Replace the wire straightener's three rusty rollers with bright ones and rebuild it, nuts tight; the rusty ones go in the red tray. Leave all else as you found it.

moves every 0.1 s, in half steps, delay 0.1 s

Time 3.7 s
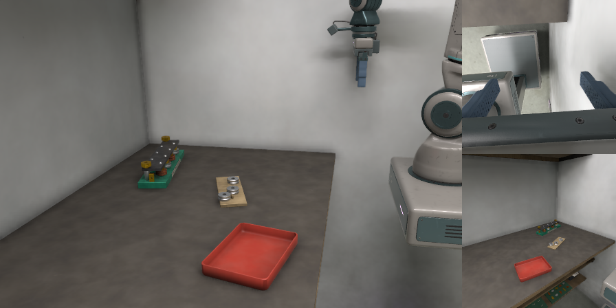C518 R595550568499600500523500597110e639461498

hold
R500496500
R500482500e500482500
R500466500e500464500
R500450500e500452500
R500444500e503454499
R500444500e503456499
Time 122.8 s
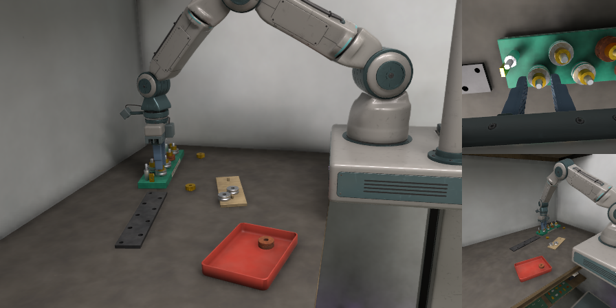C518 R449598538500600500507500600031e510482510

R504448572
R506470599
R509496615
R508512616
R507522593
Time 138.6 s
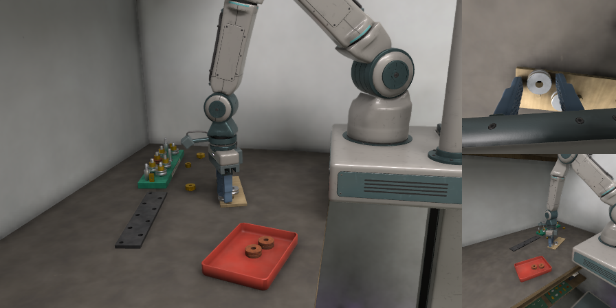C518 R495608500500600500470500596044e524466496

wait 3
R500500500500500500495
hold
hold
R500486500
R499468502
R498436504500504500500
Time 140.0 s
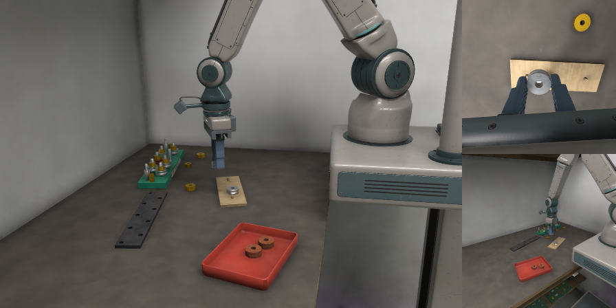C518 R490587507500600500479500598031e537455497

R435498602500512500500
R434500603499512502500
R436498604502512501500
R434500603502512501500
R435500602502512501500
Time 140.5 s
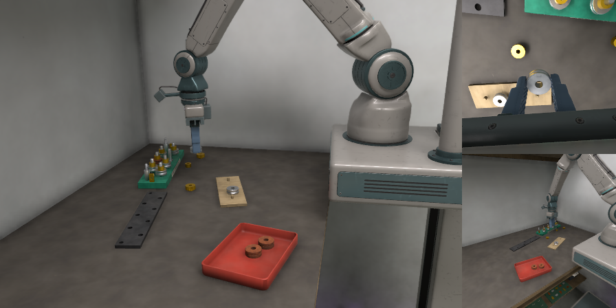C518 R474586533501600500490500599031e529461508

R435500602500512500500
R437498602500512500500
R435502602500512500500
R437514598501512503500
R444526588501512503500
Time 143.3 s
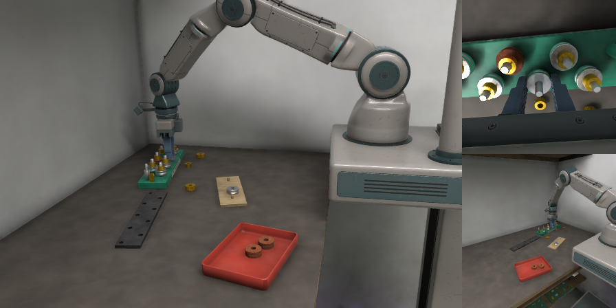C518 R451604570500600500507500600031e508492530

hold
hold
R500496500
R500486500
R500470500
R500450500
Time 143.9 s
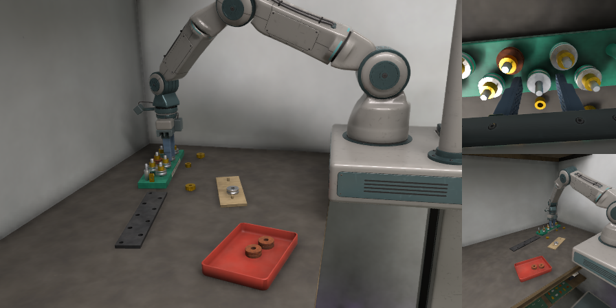C518 R451603570500600500507500600045e508491530

R508440497500500500486
R524438497
R545458496
R563488496
R563528496
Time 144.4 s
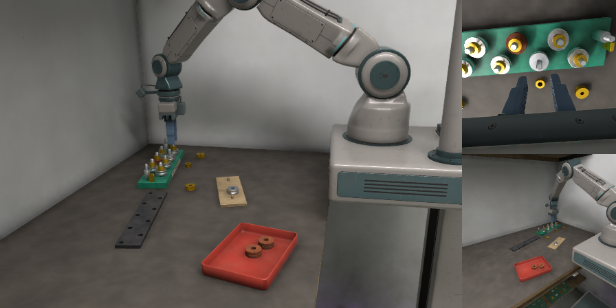C518 R455590569500600500507500600031e514481528

R545562496
R521574497
R507560499
R502534501
hold
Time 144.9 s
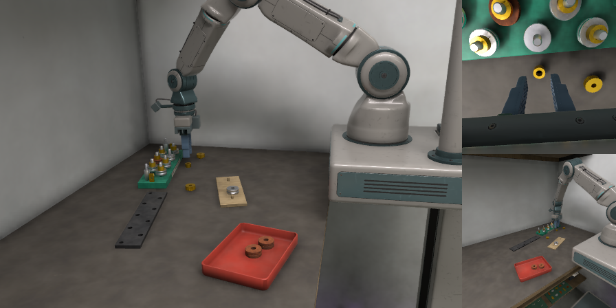C518 R465603568500600500507500600031e514482530

hold
R500500500
hold
R500502500
R500510500
R500522500
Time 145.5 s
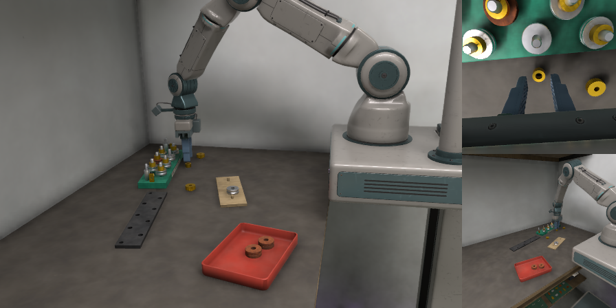C518 R465605568500600500507500600031e513483531

R500528500e489518499
R500528500e489518499
R501516498
hold
R500500500
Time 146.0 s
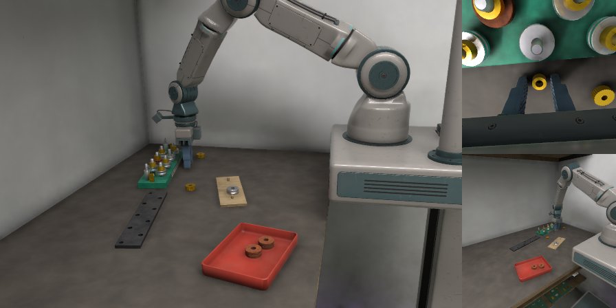C518 R465610568500600500507500600031e511487531

R500500500500500500482
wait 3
R500500500500500500494
hold
hold
R500486500
R500468500
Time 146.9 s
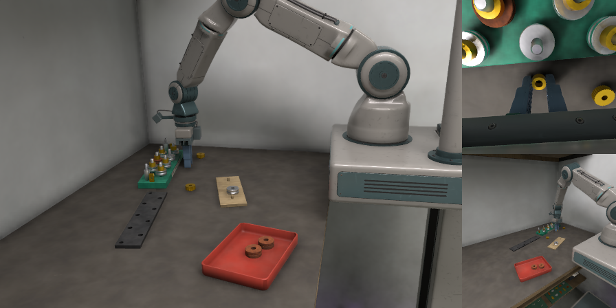C518 R465610568500600500507500600018e511487531

R499438502
R497418501
R480412503
R462424503
R441460506
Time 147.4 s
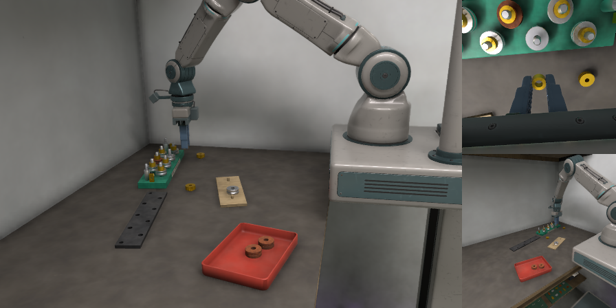C518 R463593569500600500507500600018e516478528

R432496506
R448522505
R471528503
R493518501501500503500
hold
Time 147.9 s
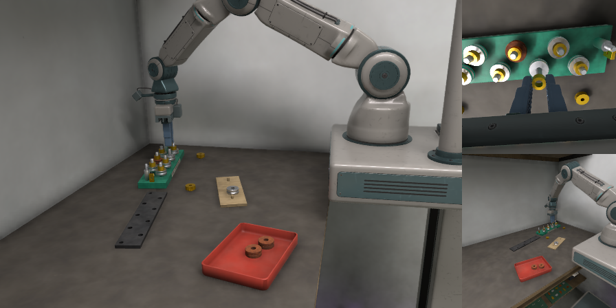C518 R451594570501600500507500600018e511485529

hold
R500500500
hold
R500502500
R500506500
R500512500
R499516502
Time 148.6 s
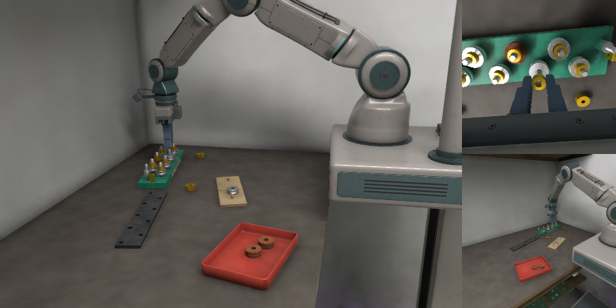C518 R451595570500600500507500600018e511486529

R500522500
R500532500
R500530500
R500518500
hold
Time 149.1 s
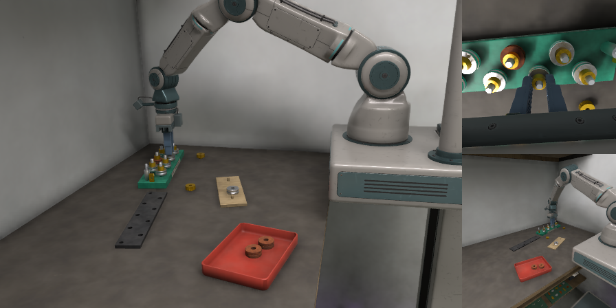C518 R451601570500600500507500600018e509489530

hold
R500502500500500500513
hold
hold
hold
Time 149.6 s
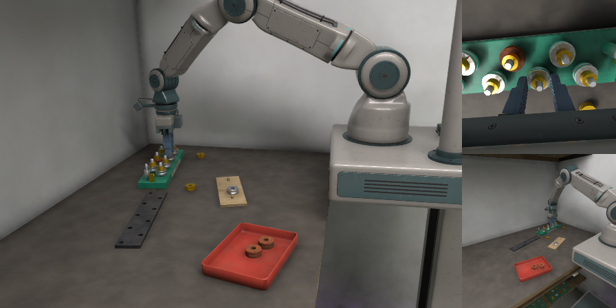C518 R451601570500600500507500600031e509490530

R502486501
R502464501e507482490
R496446495e510474485
R485440486e509476482
R470456476
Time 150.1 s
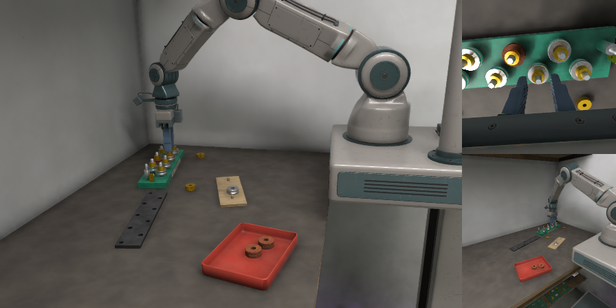C518 R451596570500600500507500600031e510486529

R458486463
R460512464
R474526476
R490522493
R498512499
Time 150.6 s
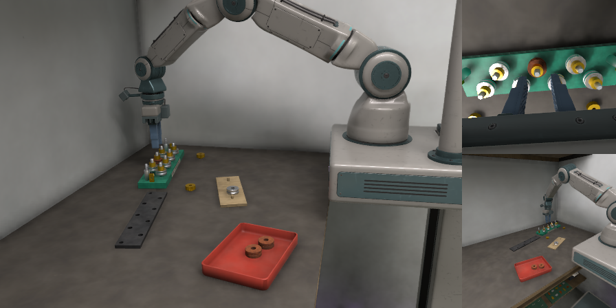C518 R442593562500600500507500600031e508489525

hold
hold
hold
hold
R500514500
R501528498
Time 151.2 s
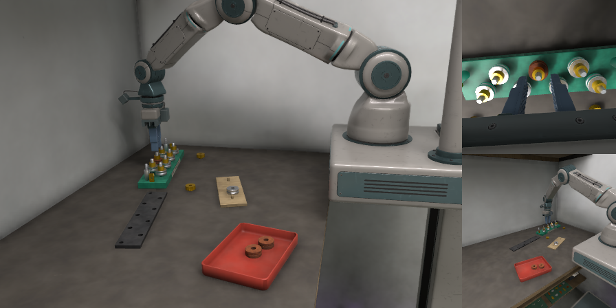C518 R442594562500600500507500600031e508490525

R501536498
R503532499
R502520501
hold
hold
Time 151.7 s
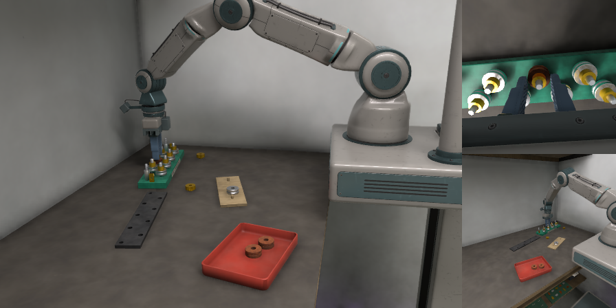C518 R443601562500600500507500600031e506493526

R500500500500500500469
hold
hold
hold
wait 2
R500492500
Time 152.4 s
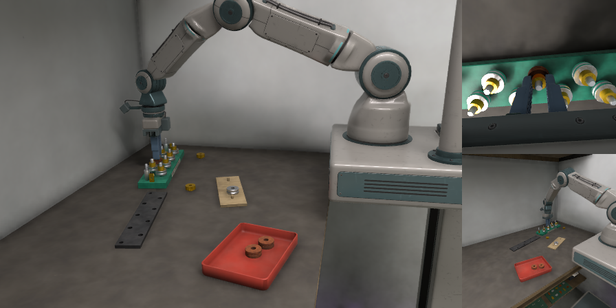C518 R442601562500600500507500600018e506493526

R500482500
R500468500
R504458500
R526452497
R554452496
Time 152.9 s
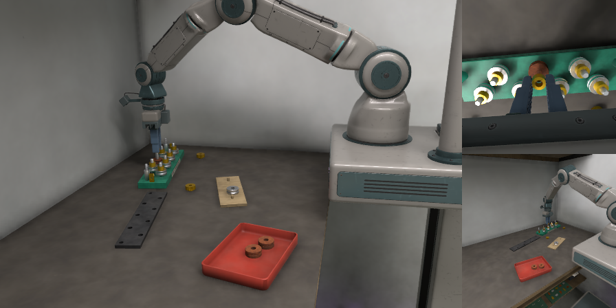C518 R443594562500600500507500600018e507490525

R583472495
R597504495e537442490
R583550495
R556580495
R526590497
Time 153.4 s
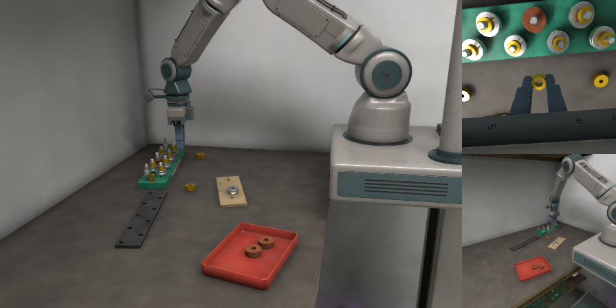C518 R462596561500600500507500600018e515476523

R509578500
R500552500
R500530500500500500513
R500512500
R500504500
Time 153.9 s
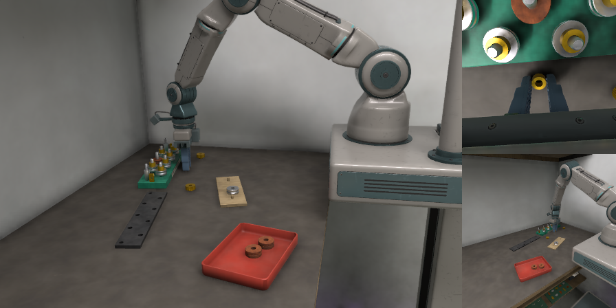C518 R465610561500600500507500600031e511484526

hold
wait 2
R500486500
R500468500500500500514
R497434501
R491410500
